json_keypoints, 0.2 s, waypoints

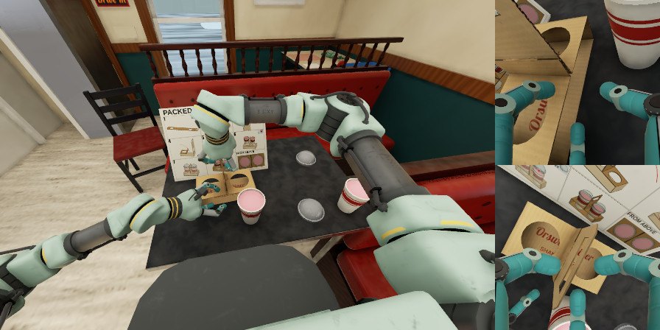R 523 2 178, 37 0 -93, 6 -100 2, 39, tips 0 -28 133, 24 14 133, -24 14 133. L 449 41 54, 42 -69 -59, -82 -57 9, 57, tips 0 36 146, 32 -18 147, -32 -18 147. Base. Camera 106 -13 564, 70 -12 -71, -17 -99 0
{"right": {"points": [478.0, 2.0, 289.6, 521.1, 31.9, 177.7, 524.5, -27.3, 178.9], "thumb": [0.0, -27.9, 132.8], "index": [23.8, 13.9, 132.6], "middle": [-23.8, 13.9, 132.5]}, "left": {"points": [399.2, 123.9, 124.7, 417.5, 18.7, 57.6, 480.8, 62.6, 50.6], "thumb": [0.0, 36.5, 146.2], "index": [31.7, -18.2, 147.0], "middle": [-32.2, -18.4, 146.7]}, "base": [0.0, 0.0, 0.000]}

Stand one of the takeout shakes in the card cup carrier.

{"right": {"points": [478.0, 2.0, 289.7, 521.1, 32.0, 177.7, 524.5, -27.5, 178.9], "thumb": [0.0, -28.4, 133.6], "index": [23.7, 13.9, 132.9], "middle": [-23.9, 14.7, 132.5]}, "left": {"points": [384.1, 135.6, 140.3, 402.5, 30.5, 73.3, 465.6, 74.3, 66.3], "thumb": [0.0, 36.6, 146.1], "index": [31.3, -18.1, 147.0], "middle": [-32.4, -18.1, 146.5]}, "base": [0.1, 0.1, 0.000]}
